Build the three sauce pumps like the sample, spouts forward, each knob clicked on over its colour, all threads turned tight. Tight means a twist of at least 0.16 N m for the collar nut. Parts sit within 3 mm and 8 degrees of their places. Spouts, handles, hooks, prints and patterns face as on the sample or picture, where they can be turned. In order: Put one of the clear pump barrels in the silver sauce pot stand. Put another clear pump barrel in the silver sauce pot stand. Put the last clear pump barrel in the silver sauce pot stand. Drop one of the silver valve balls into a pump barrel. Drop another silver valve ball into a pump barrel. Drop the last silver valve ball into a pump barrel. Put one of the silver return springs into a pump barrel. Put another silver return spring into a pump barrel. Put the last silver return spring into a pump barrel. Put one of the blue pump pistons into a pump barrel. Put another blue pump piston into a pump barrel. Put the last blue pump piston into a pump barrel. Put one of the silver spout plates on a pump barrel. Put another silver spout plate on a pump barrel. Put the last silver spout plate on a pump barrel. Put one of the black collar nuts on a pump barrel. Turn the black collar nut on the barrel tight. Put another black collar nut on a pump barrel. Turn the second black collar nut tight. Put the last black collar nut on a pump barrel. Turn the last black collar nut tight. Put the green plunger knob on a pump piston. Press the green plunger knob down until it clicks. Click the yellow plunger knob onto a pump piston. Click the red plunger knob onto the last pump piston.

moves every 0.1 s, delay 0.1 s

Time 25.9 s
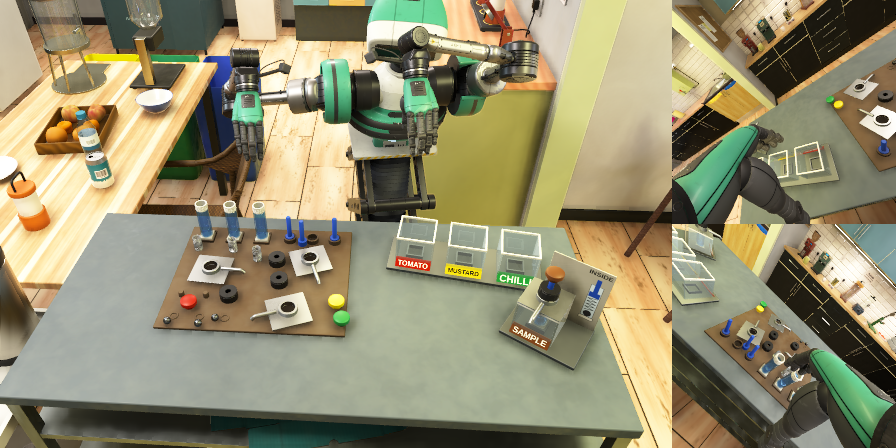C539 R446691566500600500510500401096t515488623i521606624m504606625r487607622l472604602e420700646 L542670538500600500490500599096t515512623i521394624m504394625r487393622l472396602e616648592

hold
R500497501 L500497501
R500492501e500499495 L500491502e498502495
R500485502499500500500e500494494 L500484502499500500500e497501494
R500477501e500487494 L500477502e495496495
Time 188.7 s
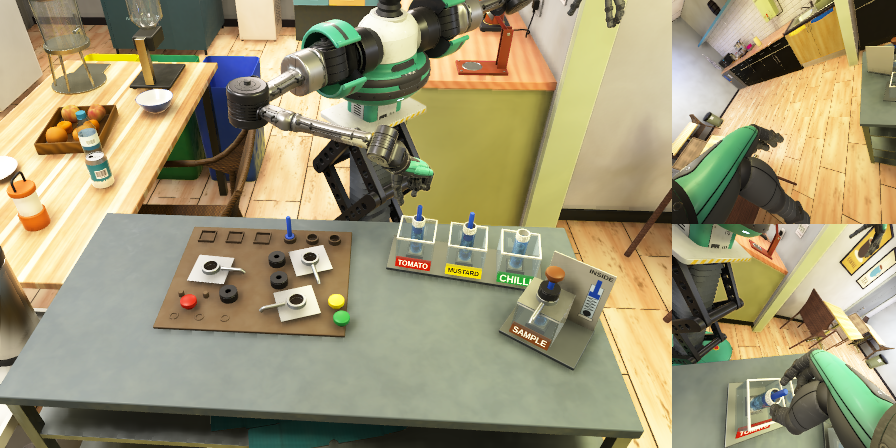C539 R538697516504600499574498567018t515524624i515570625m507543568r490541560l478540555e446645535 L669630623500600500435500576096t515512623i521394624m504394625r487393622l472396602e639639702

R442515508m500500502r500500502l500500502
R442516509500500501500m500500502r500500502e470515542
R442516511500500502500
R443516511r500499501l501500501
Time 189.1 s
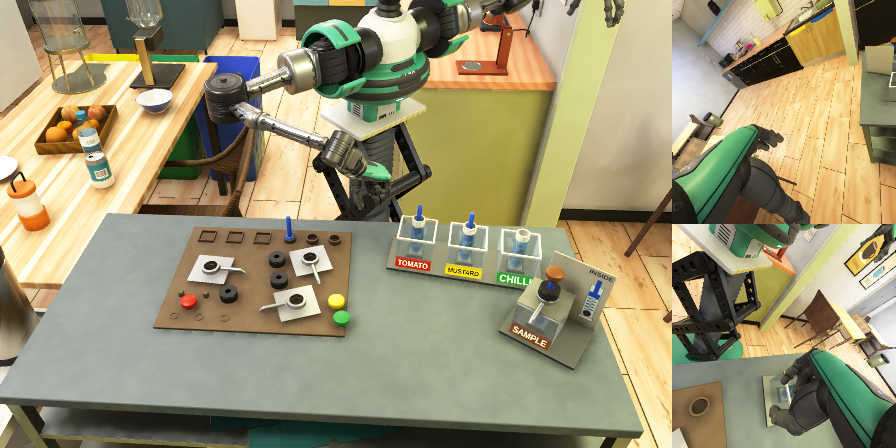C539 R514702519503600499574499567020t515522624i515571625m507543573r490541564l478540558e432650551 L669630623500600500435500576096t515512623i521394624m504394625r487393622l472396602e639639702

R442517512r500499501
R442517513
R443517514500501502500r500500501e487506544
R444516515e491506541
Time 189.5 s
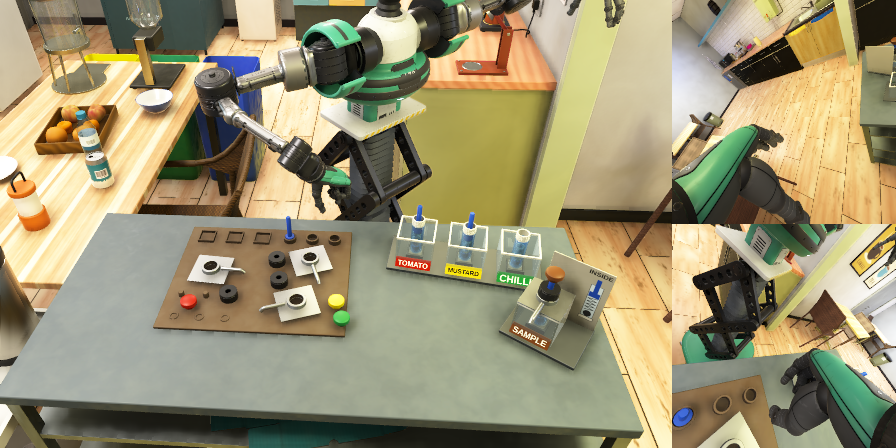C539 R491709523502600498574500567020t515522624i515571625m507543574r490540566l479540559e423654570 L669630623500600500435500576096t515512623i521394624m504394625r487393622l472396602e639639702

R450515514
R458514512l500499501
R472514508
R486511504
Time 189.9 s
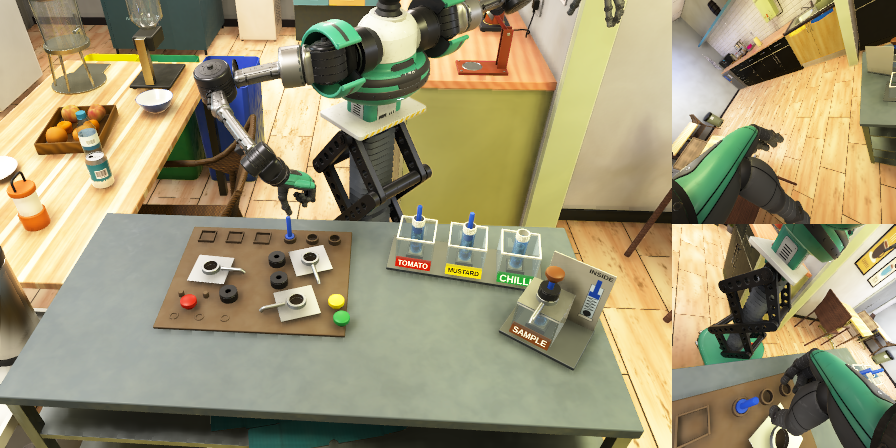C539 R470715529501600498575501566020t515522624i515571625m507543574r490540566l479539559e420656585 L669630624500600499435501576096t515512623i521394624m504394625r487393622l472396602e639639702

R495507501
R498504500
hold
hold
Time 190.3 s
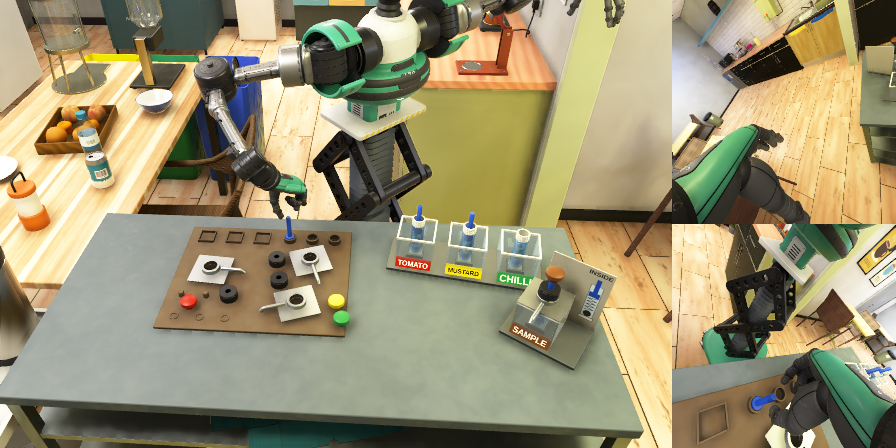C539 R466718530500600498575501566020t515522624i515571625m507543574r490540566l479539560e420655587 L669630623500600500435500576096t515512623i521394624m504394625r487393622l472396602e639639702

hold
R500506499500500501500t500504500i500495500
R500513499
R500517499t500504500i500495500
R500516500t500504500i500495500
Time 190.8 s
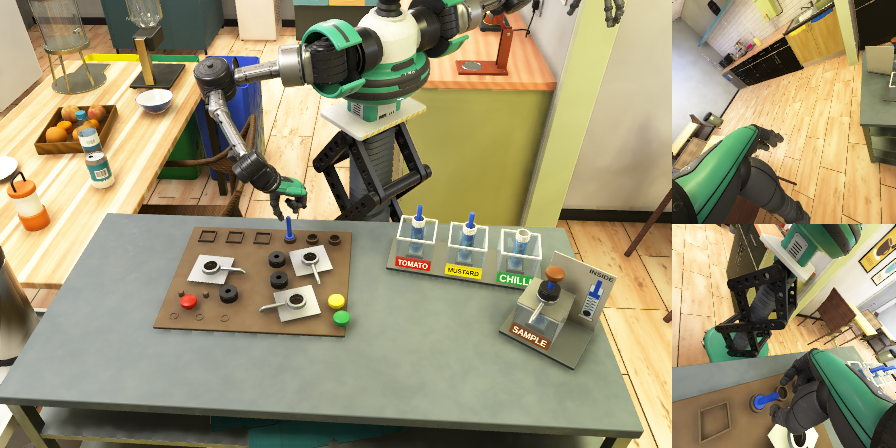C539 R466721530499600498575501566016t515525624i515568626m507543574r490540566l479539560e420655586 L669630623500600500435500576096t515512623i521394624m504394625r487393622l472396602e639639702

R500512500i500495500
R500507500t500503500i500495500
R500503500t500503500i501494500e501504499
Rt500504500i501494500
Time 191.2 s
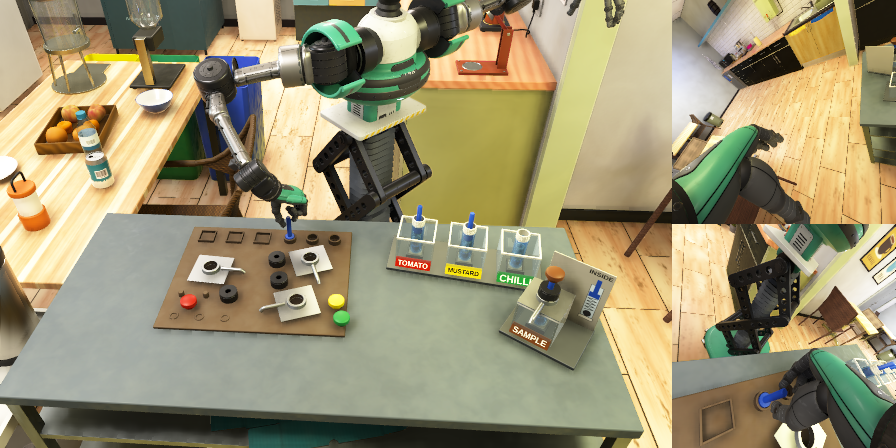C539 R466726530500600499575501566009t515529624i515562626m507543574r490540566l479539560e420655584 L669630623500600500435500576096t515512623i521394624m504394625r487393622l472396602e639639702

Rt500504500i501494500
Rt499504500i500494500
Rt500499500i500497500
Rt500504499i500495498r500500499l500501499
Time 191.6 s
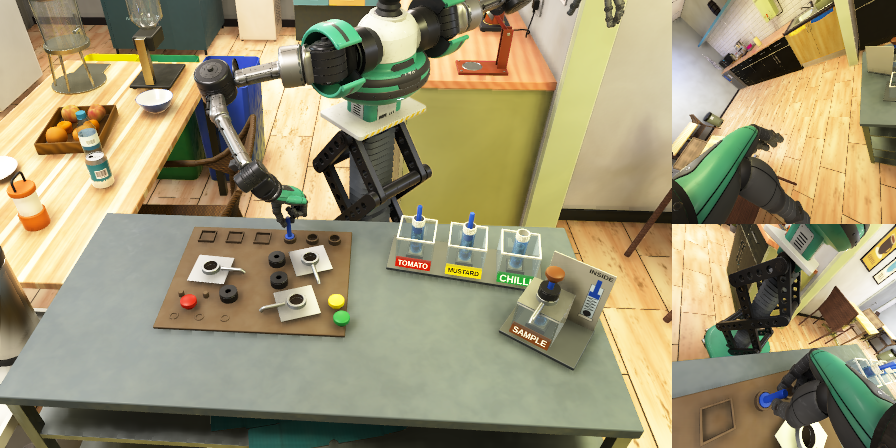C539 R466727530499600498575501566003t515532624i516557626m507543574r490540566l479539560e420656584 L669630623500600500435500576096t515512623i521394624m504394625r487393622l472396602e639639702

Rt501509497i501491496m500500497r500500497l500500498
Rt501513496i502490495l501500497
R500499500i502490496m500500497r500500497l501500497
R500493500i502489496m500500497r500500497
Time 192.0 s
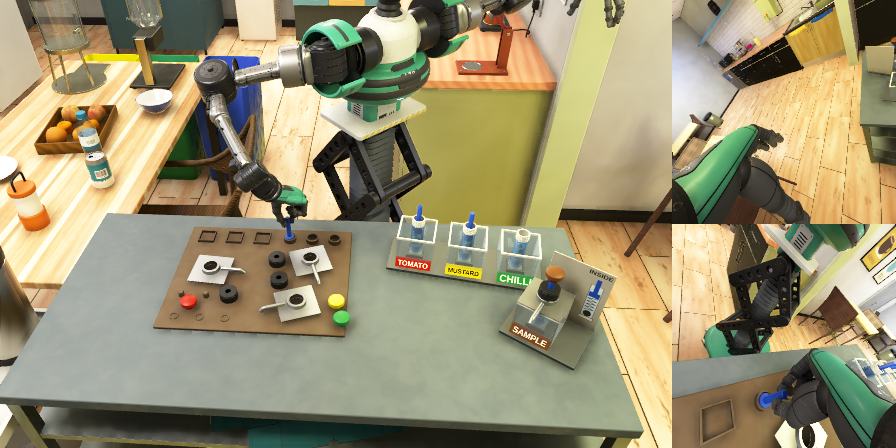C539 R466727530500600498575501566001t515533624i516555625m507543572r490540564l479539558e420656584 L669630623500600500435500576096t515512623i521394624m504394625r487393622l472396602e639639702

R501486500m500500497r500500497l501500497
R506474498m500500497r500500497
R513464495
R526460490m500500497r500501497l500500498e501499487
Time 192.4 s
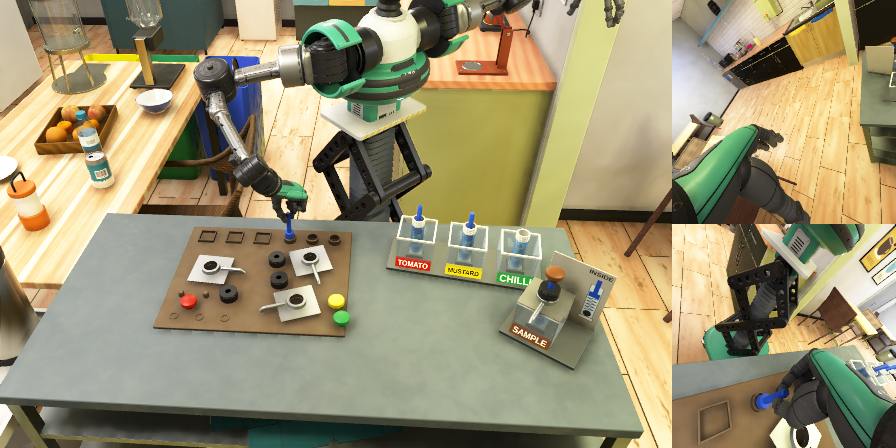C539 R467721529500600498575502566001t515533624i516555625m507543568r490540560l480539555e420655585 L669630623500600500435500576096t515512623i521394624m504394625r487393622l472396602e639639702

R538462487501501500500e504501474
R548467484
R551472483500501500500m500501498r499501498l500501499
R553475483500501500500
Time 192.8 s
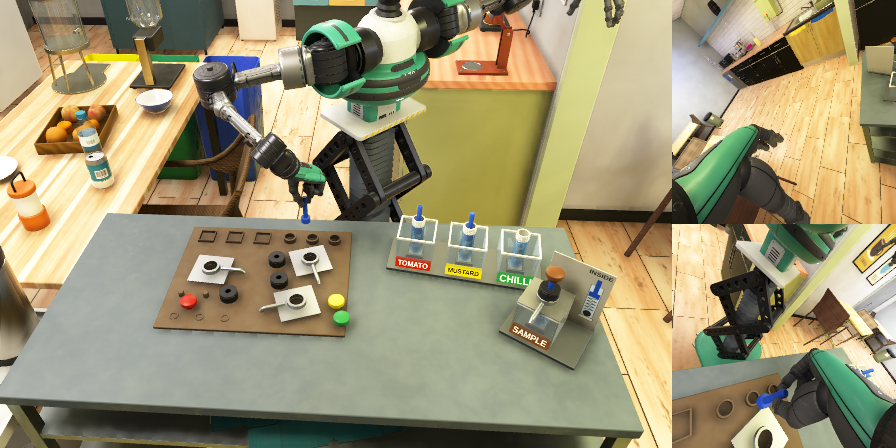C539 R481706525499600499576501566001t515533624i516555625m507543565r491541558l479539553e421655576 L669630624500600500435500576096t515512623i521394624m504394625r487393622l472396602e639640702

R554478485500501500500
R555480485m500501498r500501499l500501499
R555482485499501500500
R556483485499502500500
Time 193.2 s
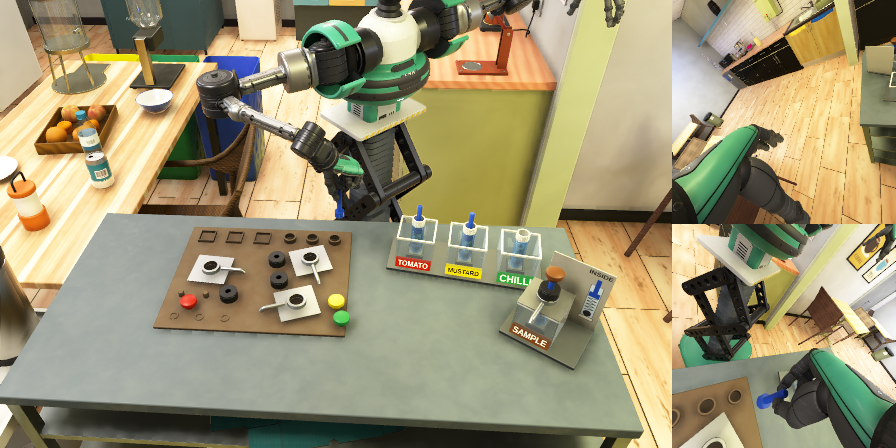C539 R503697518499600499576502565002t515533624i516555625m507545564r490542556l479540552e428651558 L669630623500600500435501576096t515512623i521394624m504394625r487393622l472396602e639639702

R556484485
R556484486
R556485487499501499500
R557486487e541485466
